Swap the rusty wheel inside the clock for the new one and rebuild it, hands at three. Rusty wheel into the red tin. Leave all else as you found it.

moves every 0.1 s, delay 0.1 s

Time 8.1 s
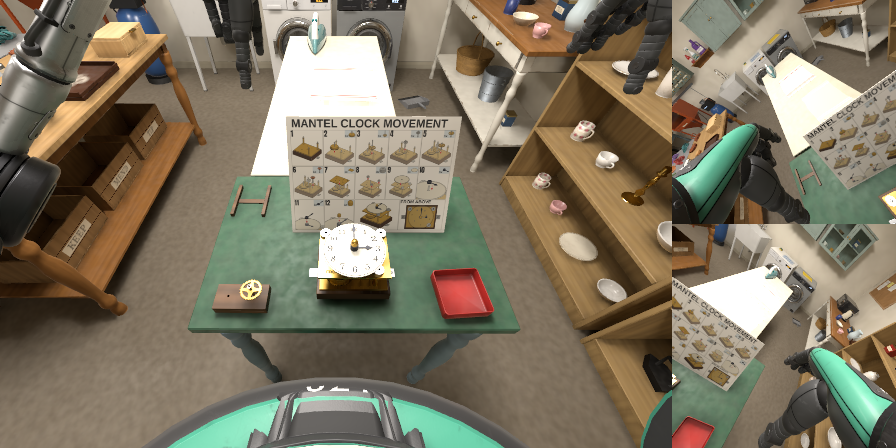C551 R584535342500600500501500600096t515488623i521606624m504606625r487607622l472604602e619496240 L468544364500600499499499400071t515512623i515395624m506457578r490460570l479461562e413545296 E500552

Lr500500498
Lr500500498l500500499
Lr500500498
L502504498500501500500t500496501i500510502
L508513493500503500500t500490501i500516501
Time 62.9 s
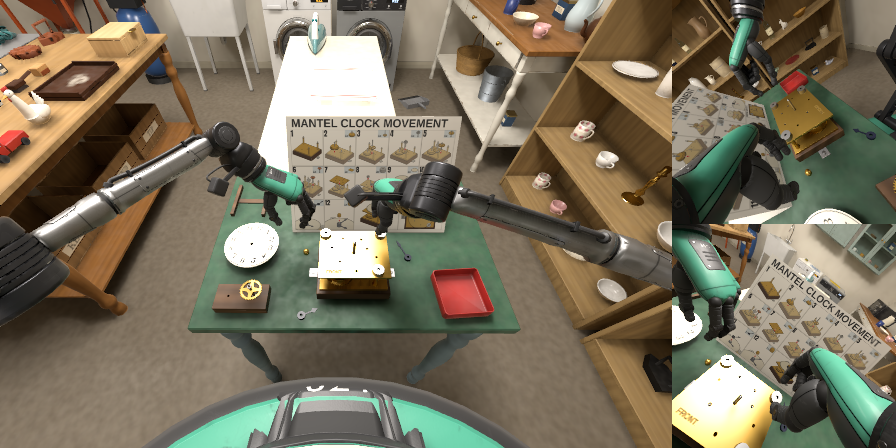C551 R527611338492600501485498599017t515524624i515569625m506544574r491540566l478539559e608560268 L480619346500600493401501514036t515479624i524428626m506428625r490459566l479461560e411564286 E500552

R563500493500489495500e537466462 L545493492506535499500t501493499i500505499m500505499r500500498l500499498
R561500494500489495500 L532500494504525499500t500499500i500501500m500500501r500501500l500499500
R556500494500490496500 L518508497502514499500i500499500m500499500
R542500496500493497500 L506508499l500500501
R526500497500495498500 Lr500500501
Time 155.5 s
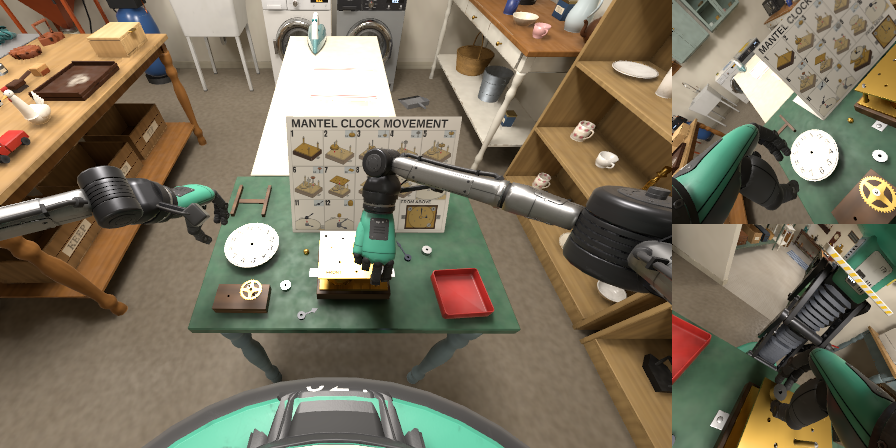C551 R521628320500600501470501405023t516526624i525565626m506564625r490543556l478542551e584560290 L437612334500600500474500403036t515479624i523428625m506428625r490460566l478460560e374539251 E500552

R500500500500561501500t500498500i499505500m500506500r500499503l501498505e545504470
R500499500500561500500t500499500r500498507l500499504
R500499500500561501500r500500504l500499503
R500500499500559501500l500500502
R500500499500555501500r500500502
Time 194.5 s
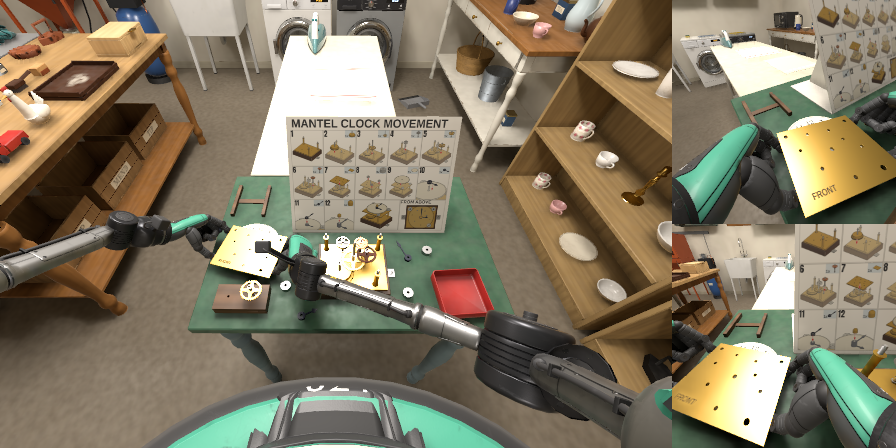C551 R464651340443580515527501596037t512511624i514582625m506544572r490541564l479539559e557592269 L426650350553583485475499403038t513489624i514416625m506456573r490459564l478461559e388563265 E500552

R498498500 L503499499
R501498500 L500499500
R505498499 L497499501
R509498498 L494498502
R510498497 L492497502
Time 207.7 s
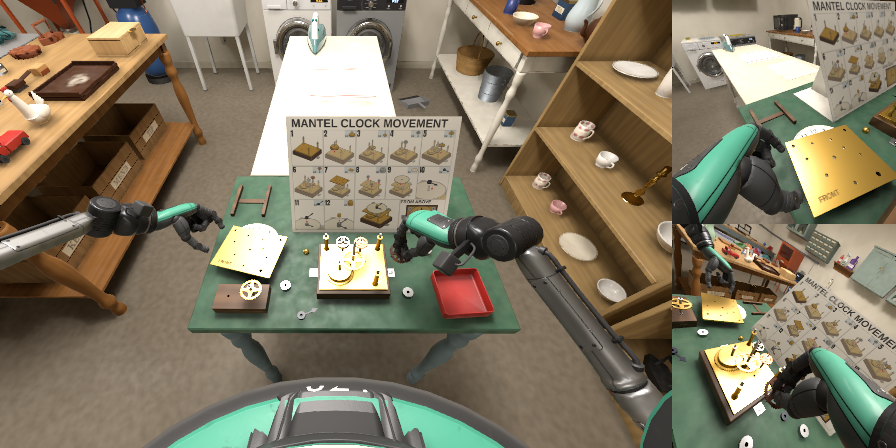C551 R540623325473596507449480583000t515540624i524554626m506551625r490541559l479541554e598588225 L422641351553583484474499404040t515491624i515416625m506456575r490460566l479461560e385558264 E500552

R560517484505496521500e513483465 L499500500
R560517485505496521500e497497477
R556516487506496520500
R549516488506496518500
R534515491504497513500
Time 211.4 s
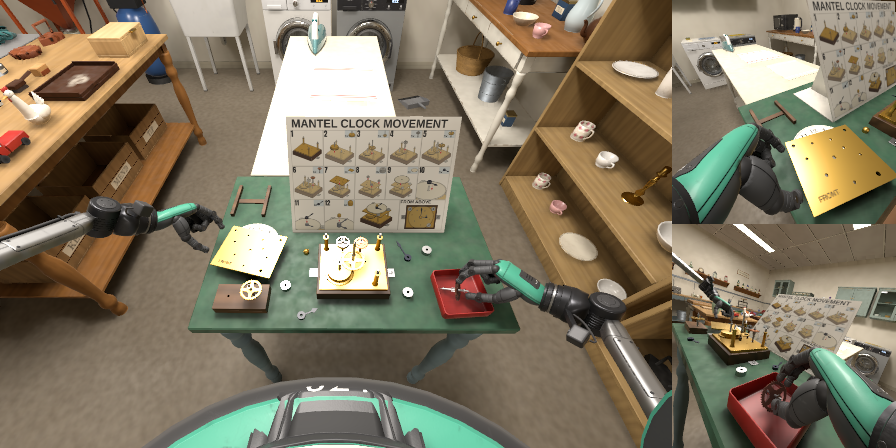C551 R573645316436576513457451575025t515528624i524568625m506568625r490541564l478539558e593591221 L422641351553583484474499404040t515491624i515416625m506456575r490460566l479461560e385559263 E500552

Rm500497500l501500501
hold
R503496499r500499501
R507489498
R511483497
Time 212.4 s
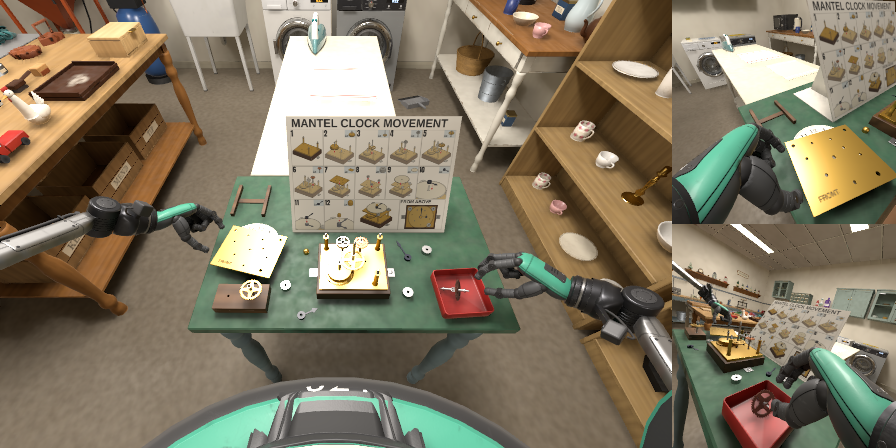C551 R580634314436576513457451575023t515528625i524566625m506565625r490540566l479539559e598587217 L422641351553583484474499404040t515491624i515416625m506456575r490460566l479461560e385558263 E500552

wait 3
Li500498500
Lt499505501i502494501m500499511
Lt500512501i505485501m499489532
Lt500517499i506485500m499459547
Li506486499m500446539
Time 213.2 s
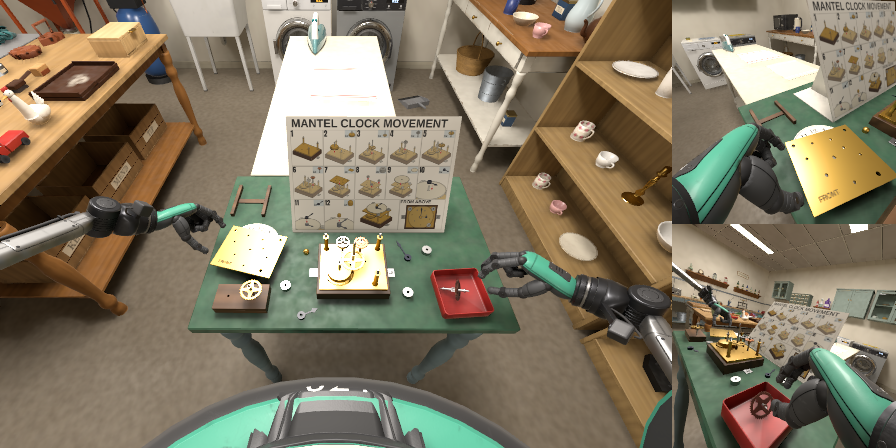C551 R580633314436576513457451575023t515528625i524566625m506565625r490540566l479539559e598587217 L422641351553583484474499404055t515499625i518405626m505453597r490460566l479461560e385558263 E500552

Lt500510498i504492498m501455518
Lt500506499m501476503
Lm501487499
Li501499500
Li501501501m500499500
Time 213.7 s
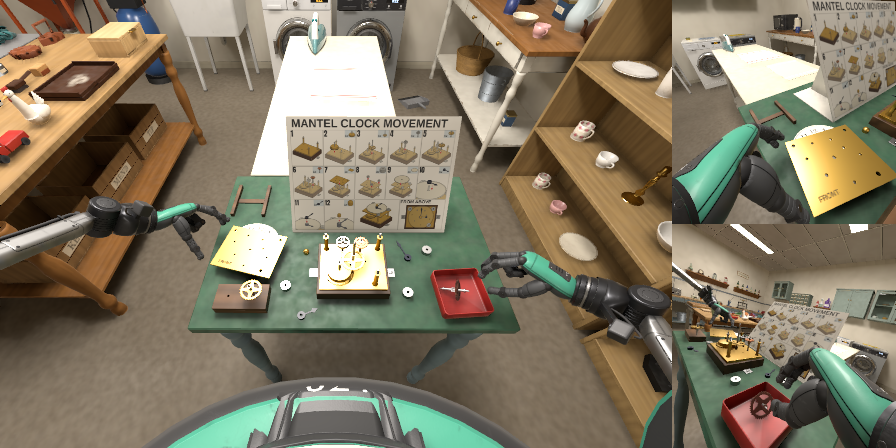C551 R580633314436576513457451575023t515528625i524566625m506565625r490540566l479539559e598587217 L422641351553583484474499404096t515512623i523394624m506397625r490460566l479461560e385558263 E500552

L506494494501506503500t500494501i500511501m500509500
L515486485503514507500t500489501i500515501m500512500
L524481475506523510500t500488501i500513500m500512500
L530482467510529511500t500487500i500511500m500512500
L534483463513532511500t500487500i500512500m500512500
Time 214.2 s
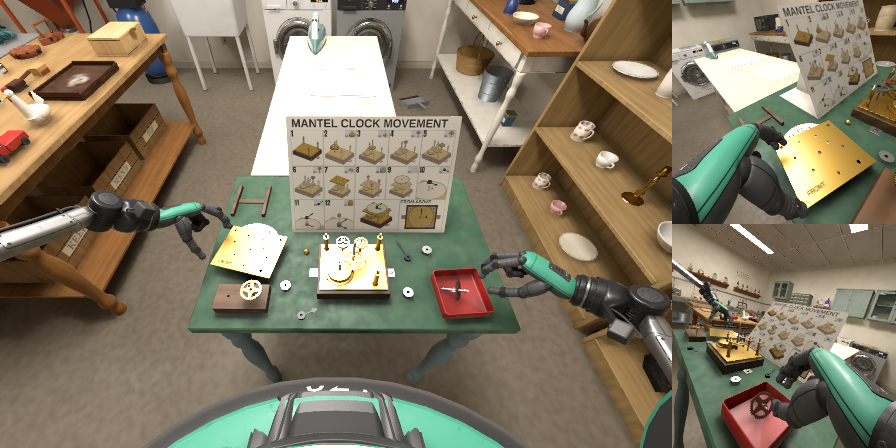C551 R581633314436576513457451575023t515528625i524566625m506565625r490540566l479539559e598587217 L428636343540589479453501412077t515501624i524409625m506408625r490460566l479461560e381553260 E500552

L535485461514533511500t500487500i500513500m500512500
L534485461514533510500t500487500i500512500m500512500
L534485461514534510500t500489500i500512500m500512500
L533485462513533510500t500490500i500512500m500512500
L533486462513532510500t500491500i500510500m500511500
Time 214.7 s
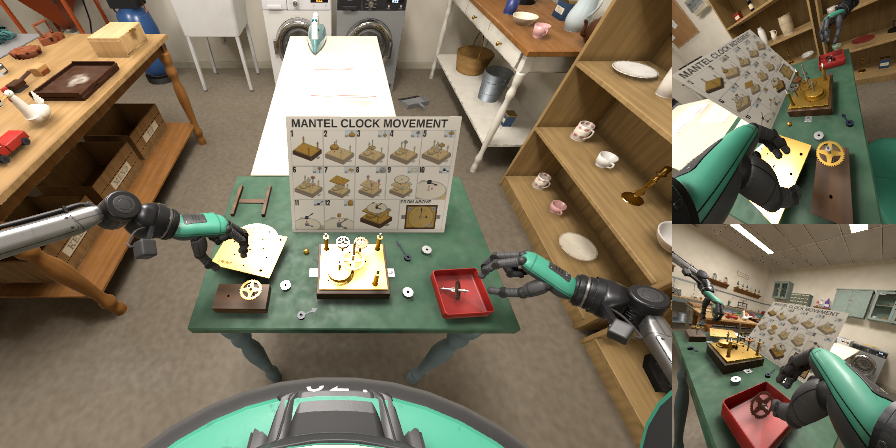C551 R581633314436576513457451575023t515528625i524566625m506565625r490540566l479539559e598587217 L446628322509599490409505458036t515481624i524430625m506429625r490460566l479461560e377547255 E500552

L525493470510525508500t500490500i500505500m500505500
L516502481506515505500t500497500i500501500m500501500
L507507492502507502500t500496499i500504499m500503499r500500499l500500499
Lt500499500i500501500m500502500l500499500
Li500501500m500501500
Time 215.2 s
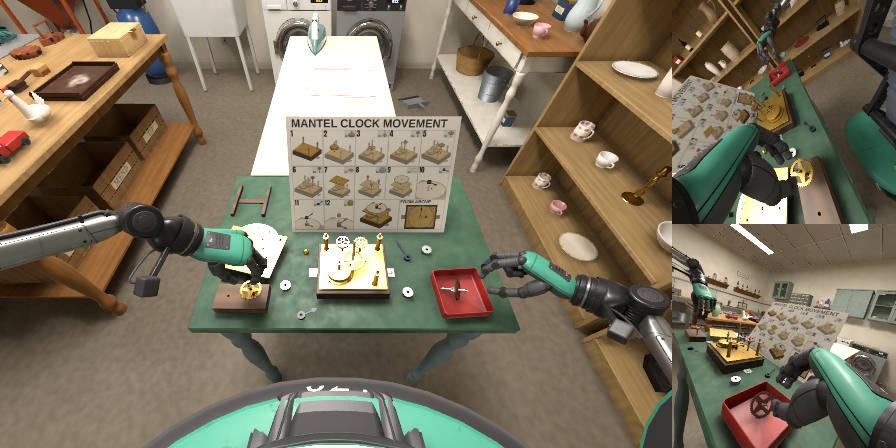C551 R580633314436576513457451575023t515528624i524566625m506565625r490540566l479539559e598587217 L453627314500600500402500483021t515473624i524437625m506436625r490460566l479461559e377547255 E500552

Lt500493498i499503499m500503499r500499499l500500499
Lt500498500i500499500m500501500r500500501l500501500
Lt500497500i500501500m500502500r501500500
Lt501493499i500503500m500503499r500500498l501500499
Lt500500501i500499500m500499500r500499500l501500500
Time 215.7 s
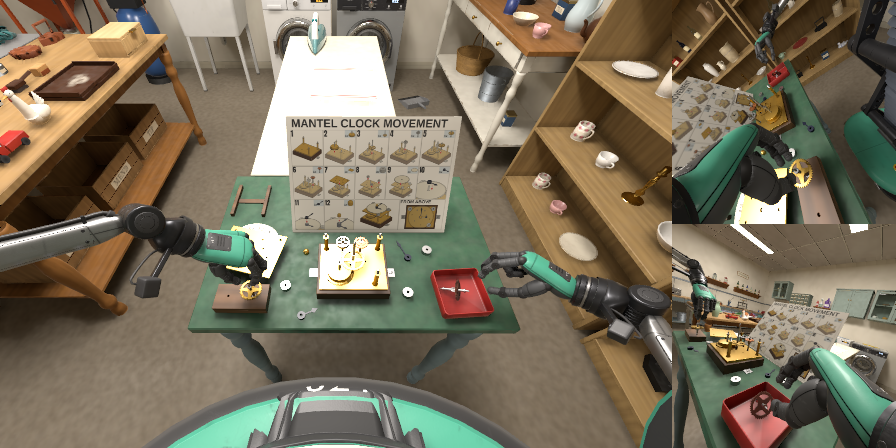C551 R580633314436576513457451575023t515528625i524566625m506565625r490540566l479539559e598587217 L453627314500600500402500483017t515469624i523438625m506438625r490460566l478461559e377547255 E500552

Lr500500501
Ll500500501
hold
hold
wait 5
L500509500
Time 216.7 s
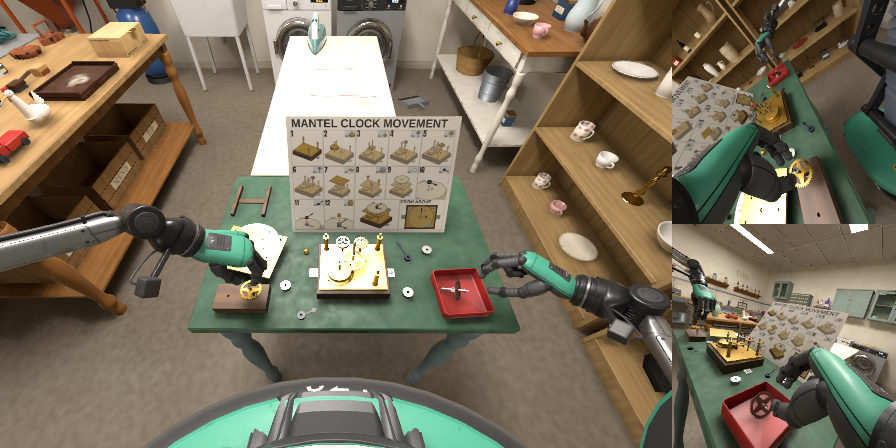C551 R580633314436576513457451575023t515528625i524566625m506565625r490540566l479539559e598587217 L453627314500600500402500483018t515469625i523437625m506437625r490460566l479461560e377547255 E500552

L500518500e503504505
L500519500
L501513501
L500512500
L500511500
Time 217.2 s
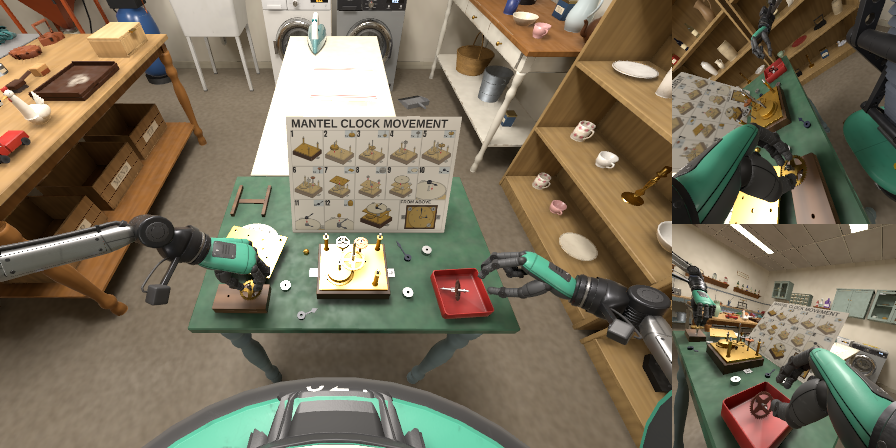C551 R581634314436576513457451575023t515528625i524566625m506565625r490540566l479539559e598587217 L453635314500600499402500483018t515469625i523437625m506437625r490460566l479461560e378550257 E500552

L500507500
hold
Lt500493500i500503501m500504501
hold
R500500501 Lt500493499i500504500m500504500
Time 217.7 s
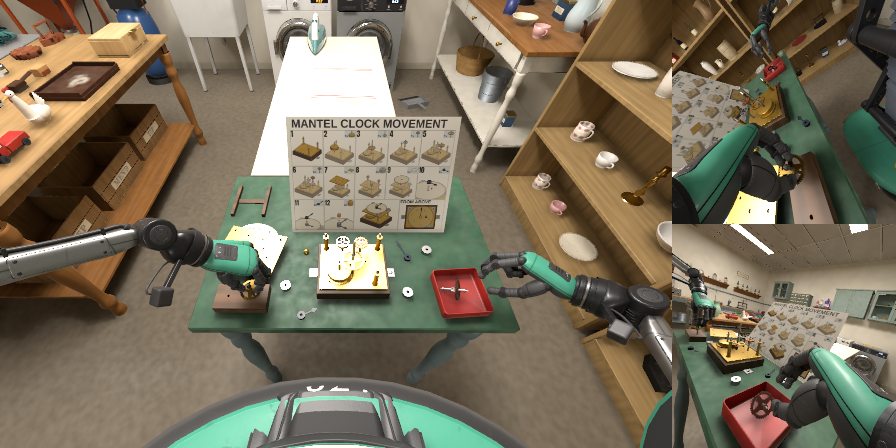C551 R580634315436576513457450575023t515528625i524566625m506565625r490540566l479539559e598587218 L453636314500600500402500482014t515468625i523438626m506439626r490460566l479461560e379550258 E500552

Lt500492499i500506500m500506500
Lt500492499i500506500m500506500
Li500505500
Li500507500m500505500
Lt500496498i500502499m500501499r500500499
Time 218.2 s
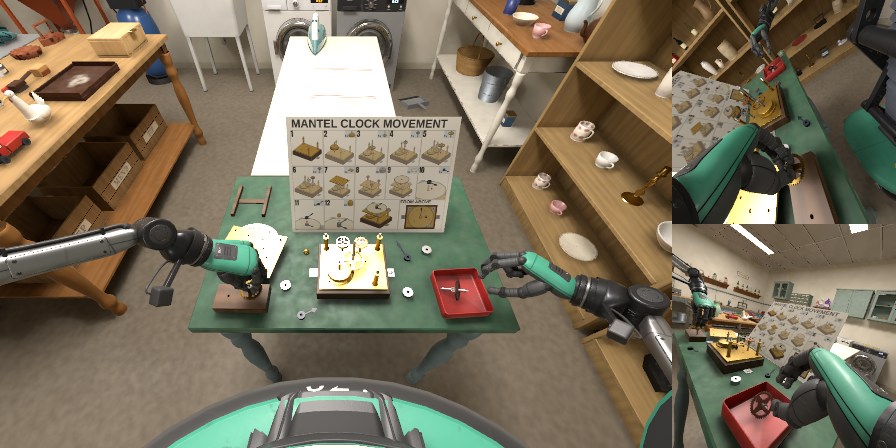C551 R581634315436576513457450575023t515528625i524566625m506565625r490540566l479539559e598587218 L453636314500600500402500482000t515462625i524446627m506447626r490460566l479461560e379550258 E500552

Lt500493497i499503498m500502498r500500497l500499498
Li499501498l501500497
Lt501491498i499504499m500503499r500500497l501500497
Lr500500497l501500498
hold
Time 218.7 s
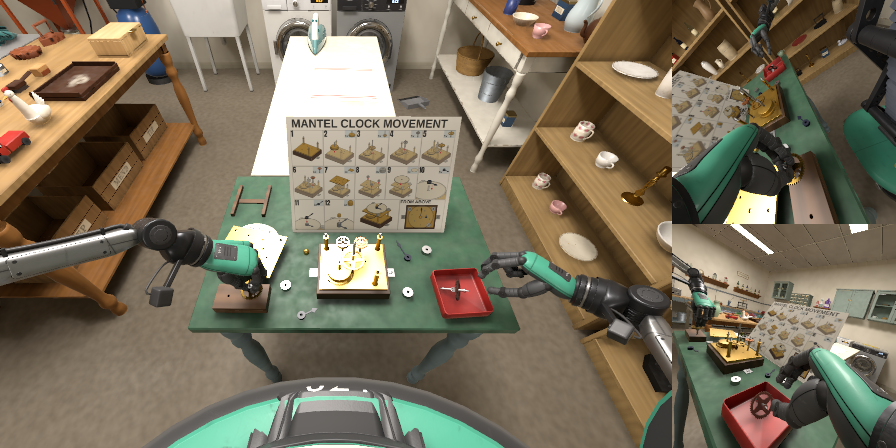C551 R581634315436576513457450575023t515528625i524566625m506565625r490540566l479539559e598587218 L453636314500600500402500482000t515461625i524446626m506449624r491460562l479461556e379550258 E500552

L500504499r500499498l500499498
hold
hold
L500500499r499499498l500499499
L500497499
L500493500
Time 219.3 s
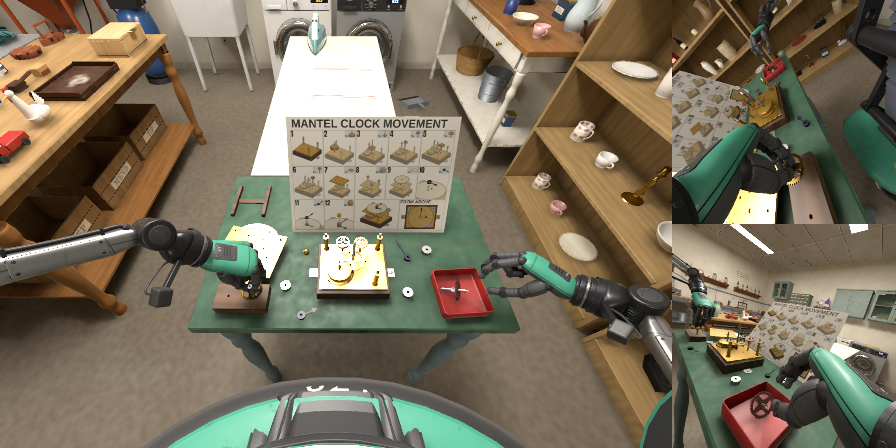C551 R581634314436576513457451575023t515528625i524566625m506565625r490540566l479539559e598587217 L453636314500600499402500482000t515460625i524446626m506449624r490459559l479459554e378550257 E500552

L500490501
L500486500
L500485500
L500489500t501494498
L500495500t501495499m500501500
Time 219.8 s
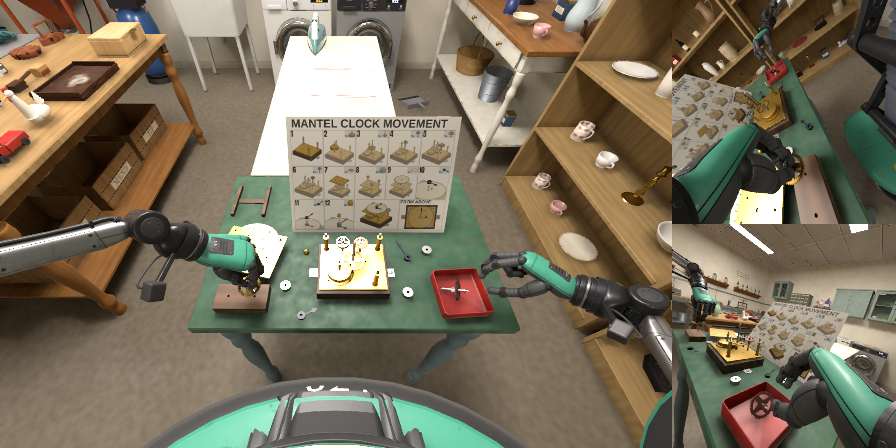C551 R581634314436576513457451575023t515528625i524566625m506565625r490540566l479539559e598587217 L453630314500600500402500482000t515460625i524446626m506449624r490459559l479459554e377548256 E500552

Lr500500501l500501501
Lt502495499
hold
hold
L512493503500502500500
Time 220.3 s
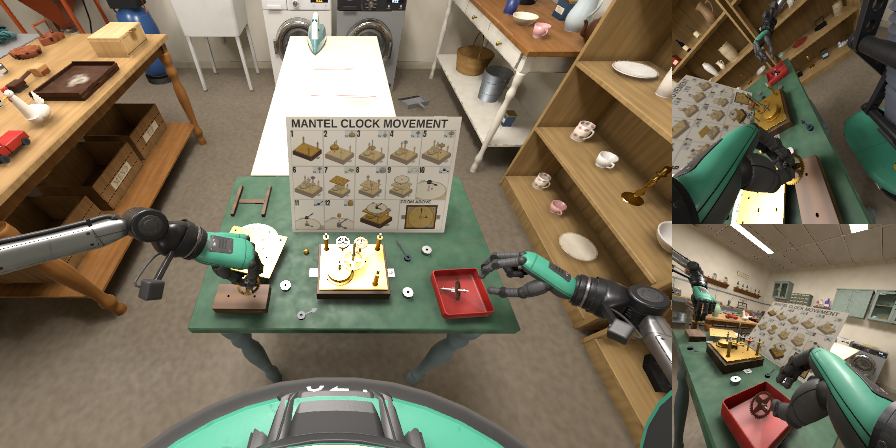C551 R581634314436576513457451575023t515528625i524566625m506565625r490540566l479539559e598587217 L453630314500600500402500483000t515460625i524446626m506449625r490459560l478460555e377548256 E500552

L525486507500504500500
L539480511500506500500
L545477513499507500500
L548474515499507500500e523506536
L548473515499507500500e526503538
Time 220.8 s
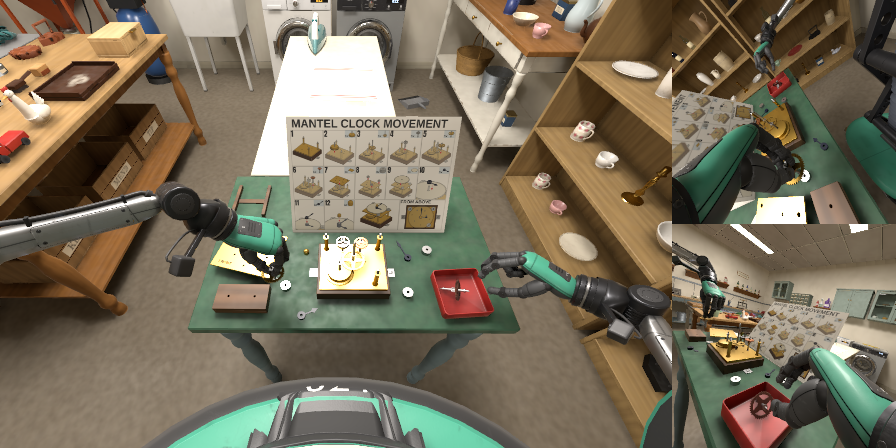C551 R581634314436576513457451575023t515528625i524566625m506565625r490540566l479539559e598587217 L471620319500600498400500492000t516460625i524446626m506449625r490459560l478460555e385552268 E500552

L548474514500507500500e529502537
L549474513500508500500
L549474513500508500500
L548474513499507500500
L549476514499507500500
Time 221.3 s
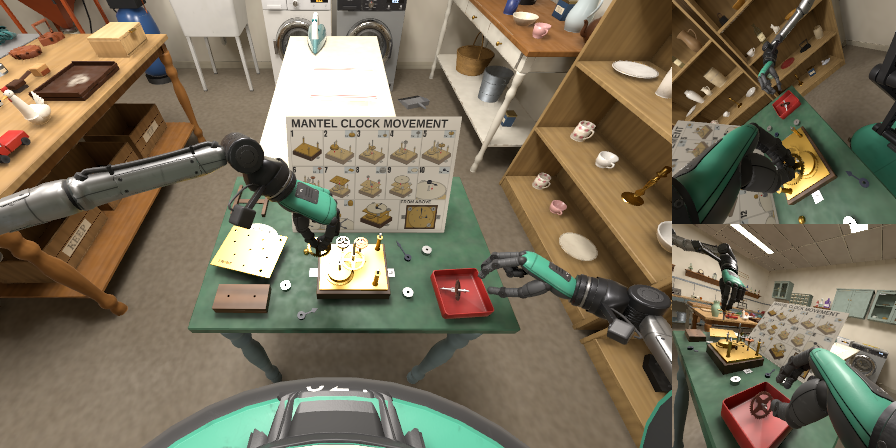C551 R581634314436576513457451575023t515528625i524566625m506565625r490540566l479539559e598587217 L496607326499600497400499506000t516460625i524446626m506449625r490459560l478460555e402552286 E500552

L549480514500507500500e544495529
L547497513500507500500t501494498i499505498m500502498e546500524
L541516512500507500500t501493498e545507517
L531530509500505500500r500500499l501500499e538513509
L521533506500503500500
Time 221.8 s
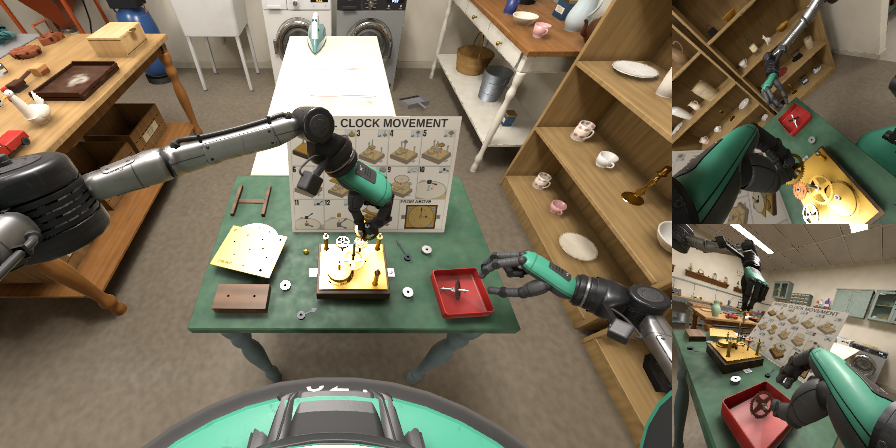C551 R580633314436576513457451575023t515528625i524566625m506565625r490540566l479539559e598587217 L518608332498600496402499518000t515460625i524446626m506450624r490459560l478460555e424554297 E500552

L510530503
L503526500
L499522500501500499500
L499521499t501495498i499504499m500501500
L500520500r500500501
